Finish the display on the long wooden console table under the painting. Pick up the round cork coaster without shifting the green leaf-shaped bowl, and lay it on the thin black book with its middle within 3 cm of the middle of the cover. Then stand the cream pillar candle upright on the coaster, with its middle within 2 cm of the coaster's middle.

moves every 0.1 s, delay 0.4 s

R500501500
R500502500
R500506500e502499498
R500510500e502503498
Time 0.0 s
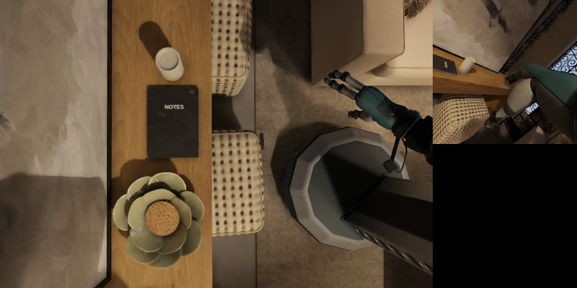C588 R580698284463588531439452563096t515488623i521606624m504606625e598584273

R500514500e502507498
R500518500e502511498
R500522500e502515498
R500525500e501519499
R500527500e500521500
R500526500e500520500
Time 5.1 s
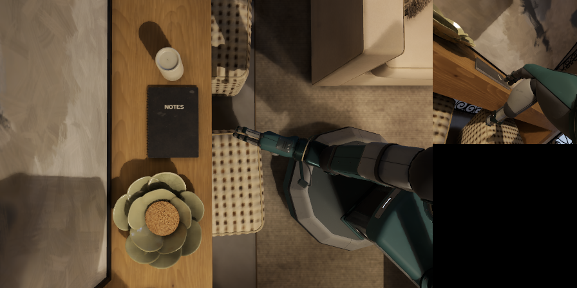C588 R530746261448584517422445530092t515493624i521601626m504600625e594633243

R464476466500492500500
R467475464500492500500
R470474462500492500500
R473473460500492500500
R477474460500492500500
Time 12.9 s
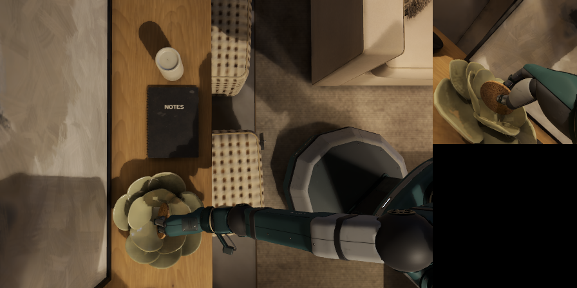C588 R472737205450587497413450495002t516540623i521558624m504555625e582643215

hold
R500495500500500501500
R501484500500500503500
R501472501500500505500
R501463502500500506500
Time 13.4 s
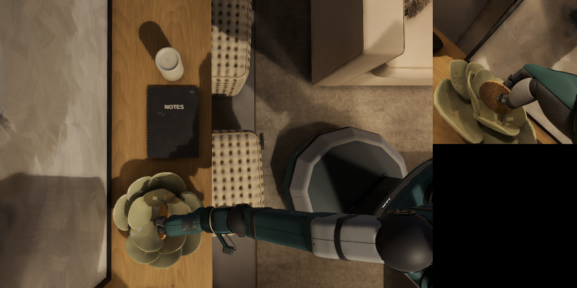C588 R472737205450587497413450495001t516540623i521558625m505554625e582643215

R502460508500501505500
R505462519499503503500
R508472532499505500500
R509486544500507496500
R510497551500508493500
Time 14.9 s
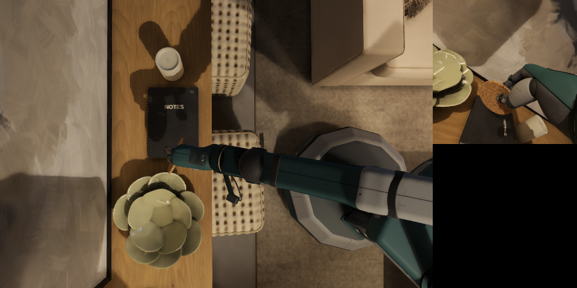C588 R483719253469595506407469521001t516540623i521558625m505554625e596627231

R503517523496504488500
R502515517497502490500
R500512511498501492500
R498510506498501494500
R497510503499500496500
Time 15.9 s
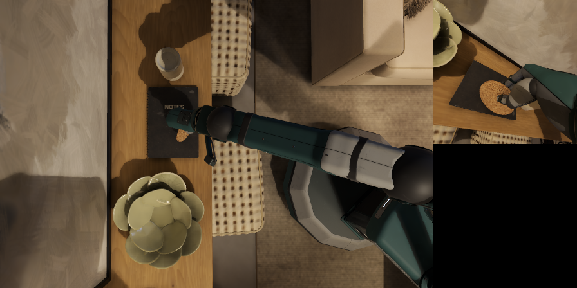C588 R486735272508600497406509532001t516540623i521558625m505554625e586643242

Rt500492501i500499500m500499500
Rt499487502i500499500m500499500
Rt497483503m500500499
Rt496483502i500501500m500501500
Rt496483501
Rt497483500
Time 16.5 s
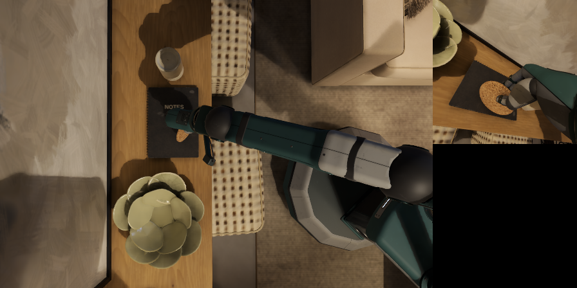C588 R485735272509600497406509532004t516537623i521558625m505554625e585644243

Rt497483499
Rt498483498
Rt498483497
Rt498483496
Rt498484495
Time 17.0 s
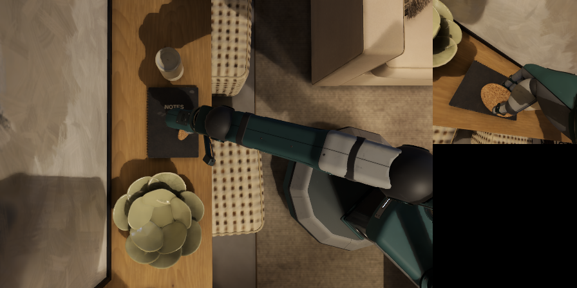C588 R485735272509600497406509532028t511513626i521558625m505554625e585644243

R499501501t498485494
R491499502500500501500t498488495
R483499503501500502500t499491496
R480502505501500503500t499494497
R481506506501500503500t499494497
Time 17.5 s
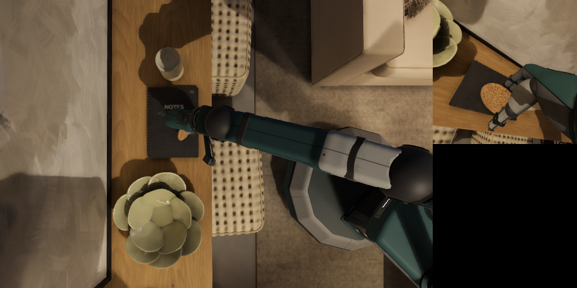C588 R485735272509600497406509532054t508487622i521558625m505555625e585644243

R482511506501500503500
R482516506501500504500t499494497
R484519505501500504500t499494497
R486520505501500503500
R489520504t500494497
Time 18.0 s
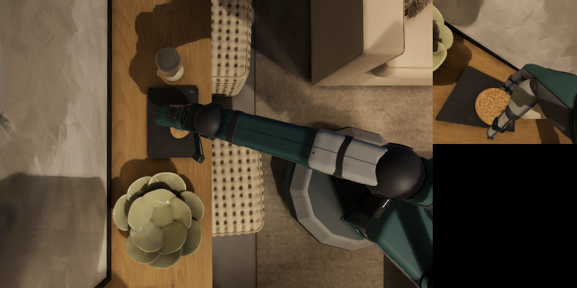C588 R477735274505600498405506532062t507479619i521558625m505555625e581651244

R491519503t500494497
R493516503t500494497
R493513502t499494497
R492509503
R490504503
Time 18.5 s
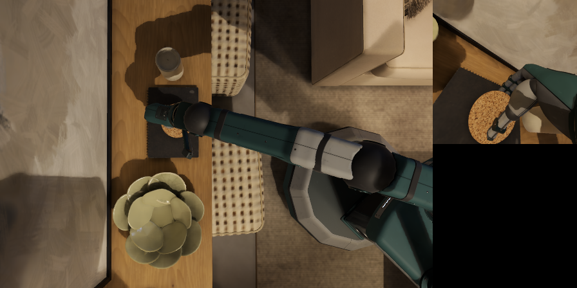C588 R469745277501600500405501532063t506478618i521558625m505555625e576664245

R490500504501500502500t499495497
R490496503502500505500t500494497
R493488502503500508500t500494496
R497483501503500509500
R500488501502500506500t499495497
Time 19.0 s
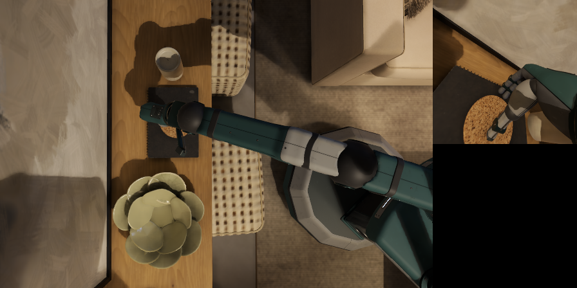C588 R465750278501600500405501532063t506478618i521558625m505555625e574675246

Rt500498499
hold
Rt500498499
R500499500500501501500t503513507i500516502m500515502
R502493504498503502500t509522510i500538501m500543500
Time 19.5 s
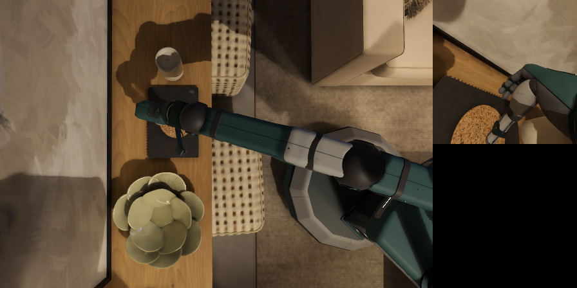C588 R461744280489599504406488531070t506471614i521558625m505555625e575669246

R506485509496506502500t508517508i500540500m500543500
R509477514494509503500t506509504i500529498m500530499
R510473517493511505500i500513498m500514498
R511472519492512505500
R513473520492513506500
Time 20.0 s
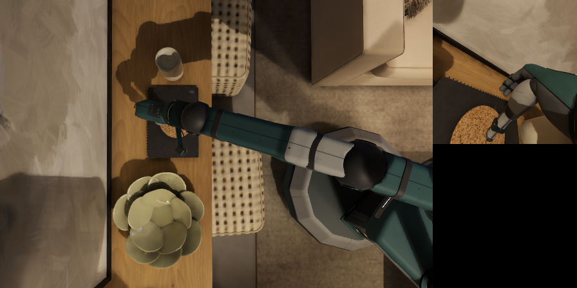C588 R461743280487599503407487533075t509481620i521573627m504570627e576667246

R513475521491514506500
R513478521491514506500
R513482521491513506500
R514486521492513507500
R514490521492513507500
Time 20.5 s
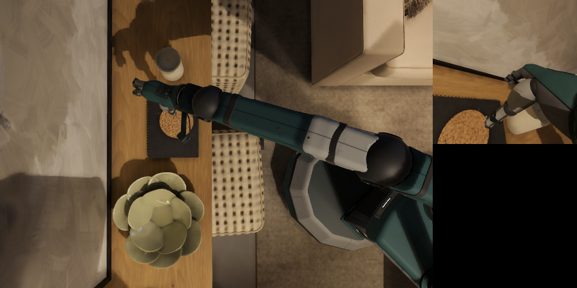C588 R467729289478597494417485553096t515490624i521603625m504603625e581655249

R513493521491513507500
R513496521491513507500
R514499521491513507500
R514499521491513508500
R513500521492512508500
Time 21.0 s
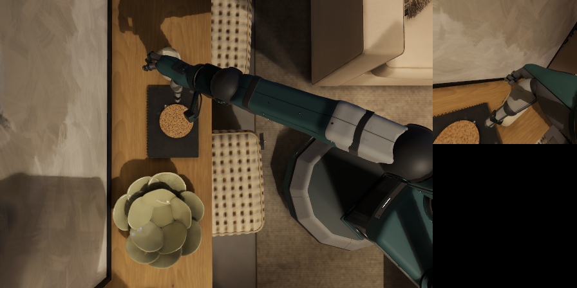C588 R473719299463592485435486575096t515490624i521603625m504603625e588645252

R513501520492512507500
R513501519492511507500
R511500517493510507500
R509500514494508506500
R507501511496506504500
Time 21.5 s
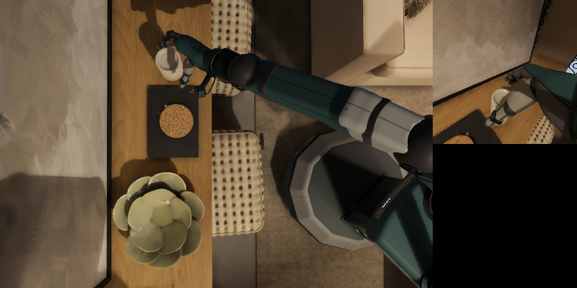C588 R480717310446582482457492590096t515490624i521603625m504603625e592642255

R506501508497504503500
R503501504
hold
R500501501500500500500
hold
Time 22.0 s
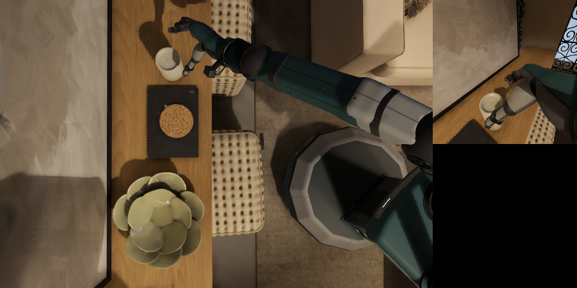C588 R484716318434573483474499596096t515490624i521603625m504603625e595641258

R499503500
R494511498
R488519496500499500500
R485525496500498500500
R484527496
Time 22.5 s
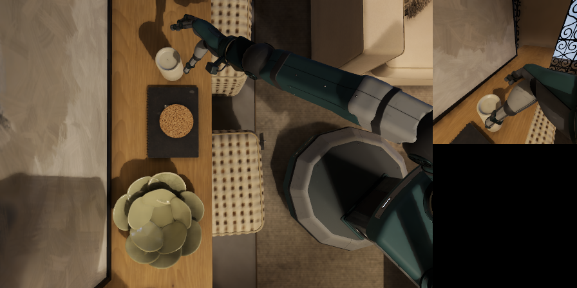C588 R485716319433572483475500597096t515490624i521603625m504603625e595640258

R486527496500499500500
R488525497500499500500
R491520497501499501500
R493516498
R497510499500500500500
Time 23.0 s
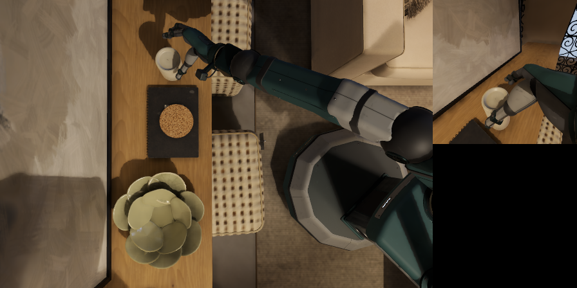C588 R478727317434572481473501596096t515490624i521603625m504603625e590649259

hold
R500501500500500500500
hold
Rt500507500i500494500m500493500
Rt500513500i500487500m500487500
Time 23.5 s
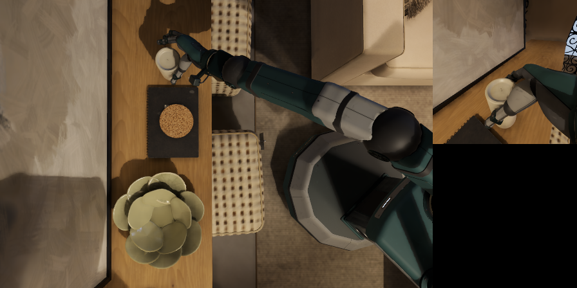C588 R474735316434572480472500596096t515490624i521603625m504603625e586657260

Rt500513500i500488500m500487500
Rt500512500i500489500m500488500
Rt500513500i500488500m500488500
Rt500501500i500488500m500488500
Rt500503500i500501500m500501500
Rt500515500i500497500m500499500
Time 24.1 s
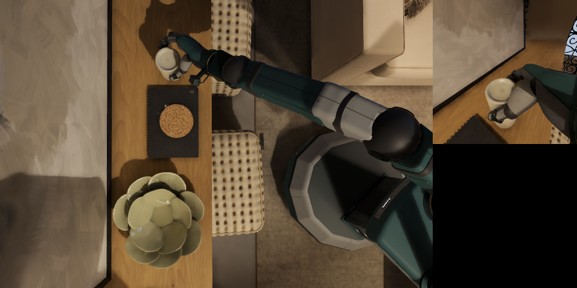C588 R474735316434572480472500596072t515503624i521590625m504590625e586657260

Rt501528497i500492499m500498499
Rt501529497i500485499m500493499
R500500500t502528495i499481497m500488498
R500493500t502527495i499480497m500486498
R500484499t502527495
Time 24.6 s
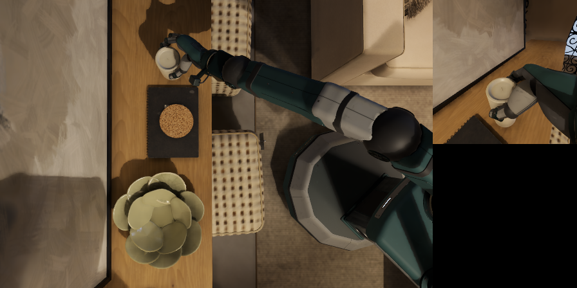C588 R474735316434572480471500596062t515508625i521584626m504586625e586657260

R501474494500499500500
R502470486500498500500
R503476472500497500500
R504485460500495500500
R504493452500494500500
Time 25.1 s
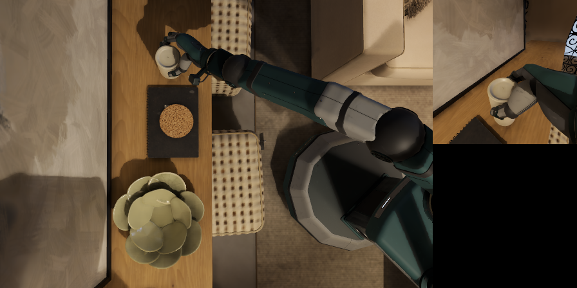C588 R474731316434572480471500596058t515510624i521582625m504584625e586656260

R504498450500494500500
R503500450500493500500
R503501452500493500500
R503506460500495500500
R502512471499496500500
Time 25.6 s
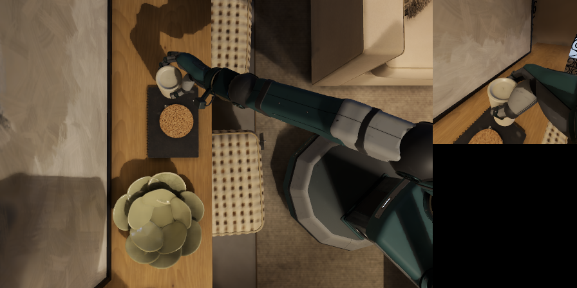C588 R476722297435572475464500593058t515510624i521582625m504584625e590642252

R500516484
R500516494500499499500
R500513498
R500508499
R500504500
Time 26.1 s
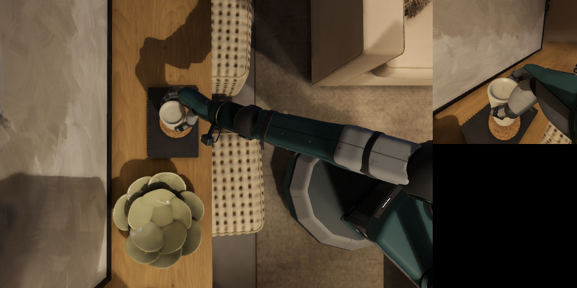C588 R478725277438572469455500590058t515510624i521582625m504584625e591637244

hold
R501501500
hold
Rt502522498i500487499m500491499
R500501500t501507500i500496500m500497500
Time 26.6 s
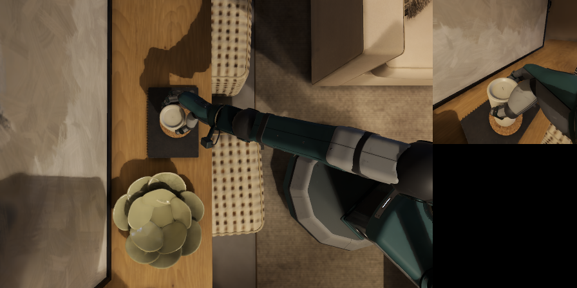C588 R478730276438572469455500589058t515510624i521582625m504584625e589640244

Rt500499500i500501500m500501500
Rt500497500i500503500m500503500
Rt500496500i500505500m500505500
Rt500484500i500517500m500517500
Ri500518500m500518500
Rt500488499i500512500m500511500
hold
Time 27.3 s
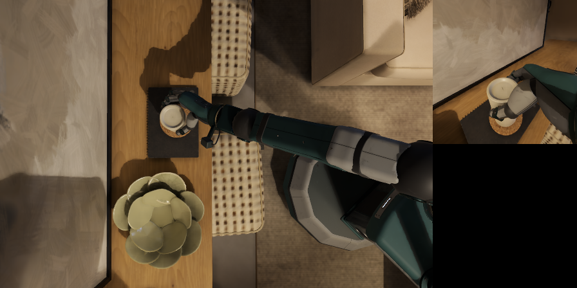C588 R478730276439572469455500589064t515507624i521585625m504587625e589640244

Rt500499500
R501500500
R506493503500501500500
R512484506500502500500
R518476509500502500500
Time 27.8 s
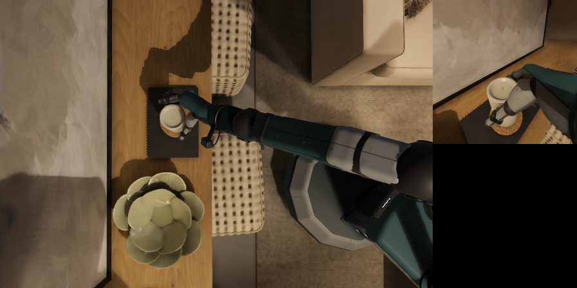C588 R478730276439572469455500589096t515491624i521601626m504603626e589640244

R521471511500503500500
R523469511500503500500
R523468511500503500500
R521471510500503500500
R517476509500502500500
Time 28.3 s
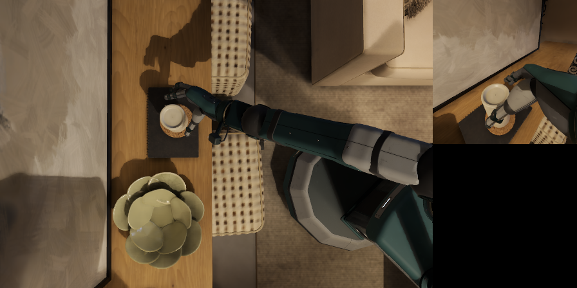C588 R483722279437572470457500590095t515491624i521600626m504603626e593634244

R513482507500502499500
R510488505
R505494503
R501499501500500500500
hold
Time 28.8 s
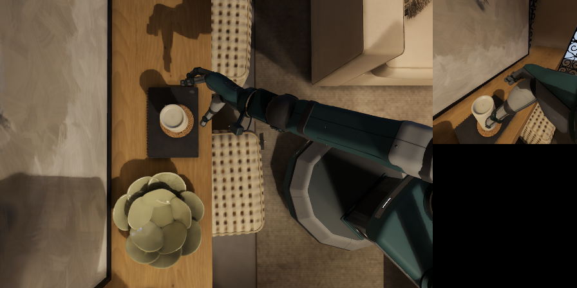C588 R494706284436572474462500593095t515491624i521600626m504603626e606622242

hold
hold
hold
hold
hold
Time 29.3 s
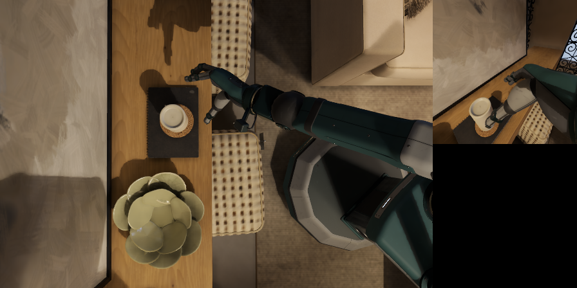C588 R496704285436572474463500593095t515491624i521600626m504603626e609620242

hold
hold
hold
hold
hold
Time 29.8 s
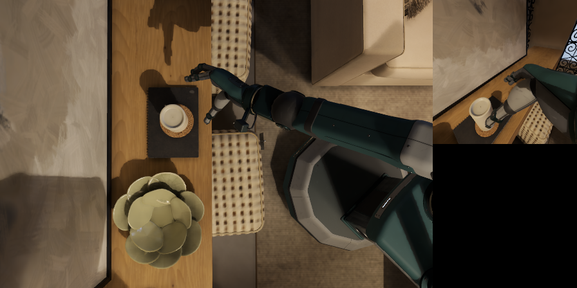C588 R496704285436572474463500593095t515491624i521600626m504603626e609620242

done
